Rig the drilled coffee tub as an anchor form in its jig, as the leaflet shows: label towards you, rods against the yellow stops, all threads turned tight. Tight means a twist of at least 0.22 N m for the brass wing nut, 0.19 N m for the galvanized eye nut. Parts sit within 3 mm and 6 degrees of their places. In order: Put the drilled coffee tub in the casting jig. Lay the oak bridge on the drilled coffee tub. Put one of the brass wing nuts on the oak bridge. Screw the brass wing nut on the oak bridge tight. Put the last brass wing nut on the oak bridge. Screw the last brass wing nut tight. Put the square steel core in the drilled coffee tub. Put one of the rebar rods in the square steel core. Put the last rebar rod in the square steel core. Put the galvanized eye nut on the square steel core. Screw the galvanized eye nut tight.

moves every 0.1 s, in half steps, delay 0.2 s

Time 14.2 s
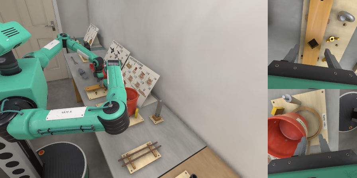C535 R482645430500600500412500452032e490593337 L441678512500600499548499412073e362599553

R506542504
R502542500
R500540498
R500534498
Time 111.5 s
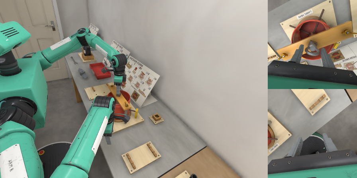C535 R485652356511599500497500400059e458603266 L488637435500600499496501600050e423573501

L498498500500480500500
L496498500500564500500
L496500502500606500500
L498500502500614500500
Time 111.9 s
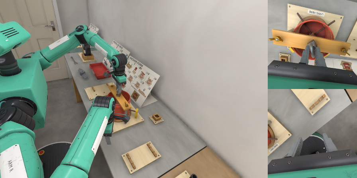C535 R485652356511599500497500400059e458603266 L488637435500600499458501591011e422568499

L498500502500616500500e510530508
L498500500500616500500
L496498500500616500500
L496498500500616500500
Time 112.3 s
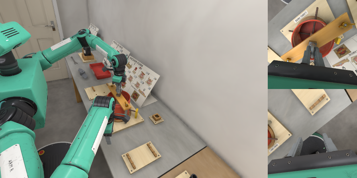C535 R485652356511599500497500400059e458603266 L489638435500600499547500588011e424576502

L496498500500616500500
L496500500500614500500e510526504
L496500500500616500500
L496500500500610500500
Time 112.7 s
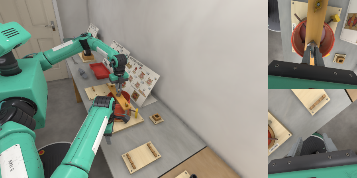C535 R485652356511599500497500400059e458603266 L489638435500600500594500534011e425581504

L496500500498570502500
hold
L496498502500504500497
hold
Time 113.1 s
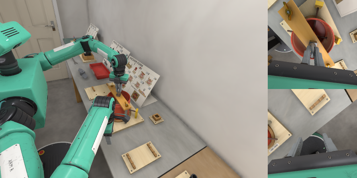C535 R485652356510599500497500400059e458603266 L489638435500600499596500472011e426585505

hold
hold
L498498500500452500500
L498498500500406500540e496480492
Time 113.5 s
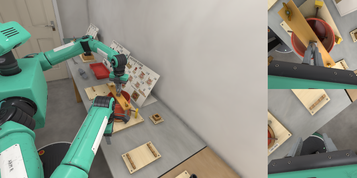C535 R485652356511599500497500400059e458603266 L488638435500600499596500472008e426585505

L498498502500386500540
L496498502500386500527
L498498502500384498500
L498498502500384498500e494472490
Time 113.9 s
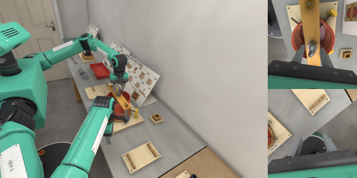C535 R485652356511599500497500400059e458603266 L489638435500600499594500534050e425582504

L498496500500386500500
L496496500500386500500
L496498502500384500500
L498498502500384500500e493470484
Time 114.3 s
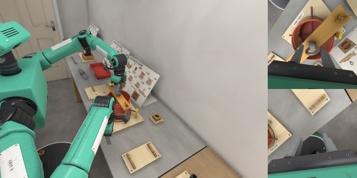C535 R485652356511599500497500400059e458603266 L488638435500600499527501596050e424575502

L498498502500384500500
L496498502500402498461
L496498502500478498500
L498498500500562500500
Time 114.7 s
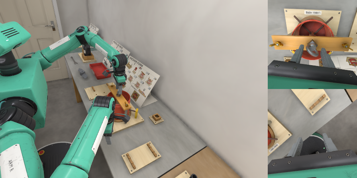C535 R485652356511599500497500400059e458603266 L488638435500600499450501587037e422568499

L498500502500608502500
L498500502500616500497
L498500502500616500500e510528508
L496500500500614500500
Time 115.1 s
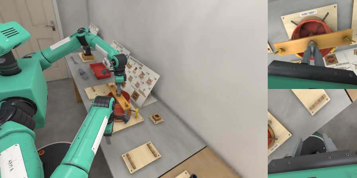C535 R485652356511599500497500400059e458603266 L489638435500600499498501600008e423572501

L496500500500614500500
L496500500500616500500
L496500500500616500500
L496500500500616500505
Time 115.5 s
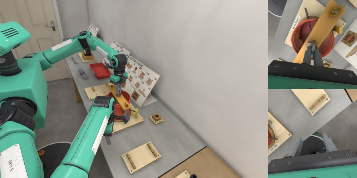C535 R485652356511599500497500400059e458603266 L489638435500600499572500569008e424578503

L496500500498616500500e508524504
L496500500498602500500
L496498500500522500497
L496498500500438500536
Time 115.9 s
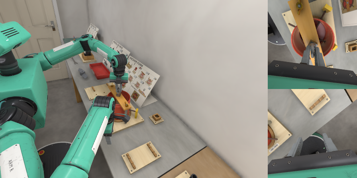C535 R485652356511599500497500400059e458603266 L489638435500600499599499486014e426584505

L498498502500394500500
L498498502500384500500
L498498502500384500500e494474490
L496498502500386500500
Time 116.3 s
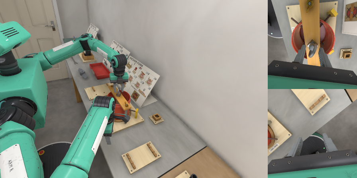C535 R485652356511599500497500400059e458603266 L489638435500600499590500544050e425581504

L496496502500384498500
L496496500500384498500
L498498500500386500500e495470484
L498498502500386500500
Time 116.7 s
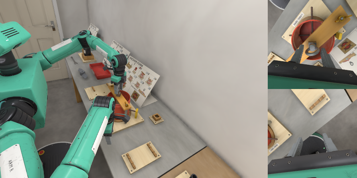C535 R485652356511599500497500400059e458603266 L488638435501600499527500596050e424575502

L498496502500386500500
L498498502500400500460
L498498502500476500460
L496500500500562500460
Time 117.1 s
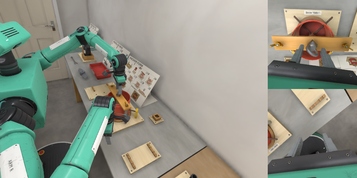C535 R485652356511599500497500400059e458603266 L488638435500600499457501590050e422570500

L496500500500608500490
L496500502500616500495e510530510
L496500502498618500494
L496498500498618500492
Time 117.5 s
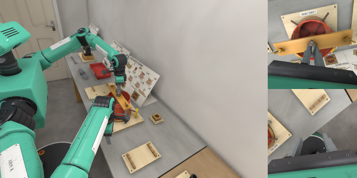C535 R485652356511599500497500400059e458603266 L488638435500600500507500600008e423574501

L498500500500616500500
L496500500500616500500
L496500500500614500500e508526504
L496500500500614500500
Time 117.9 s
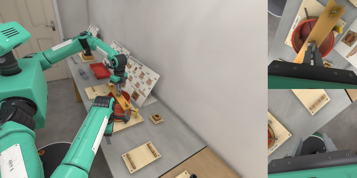C535 R485652356511599500497500400059e458603266 L488638435500600499580500560008e425580503

L496500500500616500500
L496500500500608500500
L496500500498568500500
L496500500498528500500
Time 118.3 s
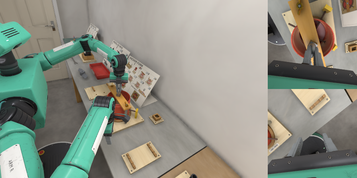C535 R485652356511599500497500400059e458603266 L489638435500600500600500493008e426584504

hold
hold
L496500500500520500500
L496500500500544500500
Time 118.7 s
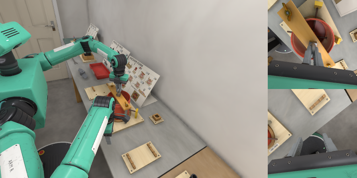C535 R485652356511599500497500400059e458603266 L489638435501600499596499472008e426586505

L496500500500554502500
L496500500500554502500e504508498
L496500500500554500500
L496500500498554500500
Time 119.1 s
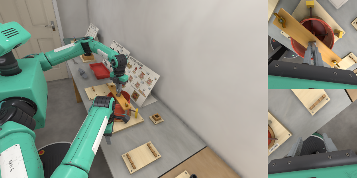C535 R485652356511599500497500400059e458603266 L489638435500600500581500441008e427587505

L496498500498554500500
L496498500500554500500
L496498500500554500500
L496498500500554500500
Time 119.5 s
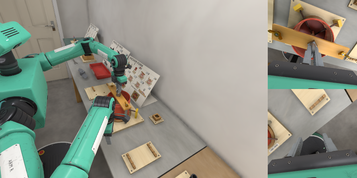C535 R485652356510599500497500400059e458603266 L489638435500600499552499414008e427589505

L496498500500554500500
L496498500500554500500
L496498500500554500500
L496498500500554500500
